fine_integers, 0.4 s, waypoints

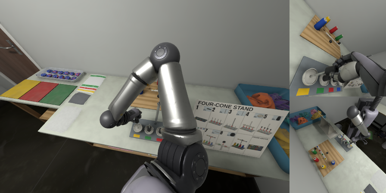R 329 -215 156, -13 -17 -98, 8 -98 16, 17, tips 12 24 105, 20 53 106, 6 54 106, -8 37 47. Base. Head -45 49. Camera 106 -57 655, 46 -47 -75, -71 -70 0
32889,-21480,15593,29712,988,-2021,1700,1230,2395,10473,1987,5304,10582,579,5405,10555,-821,3655,4674,0,0,0,-7914,8493

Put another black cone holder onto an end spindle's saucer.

32906,-21518,15000,29719,977,-2017,233,1376,3507,10169,1943,4622,10396,536,4939,10367,-820,3663,4676,0,0,0,-7904,8490
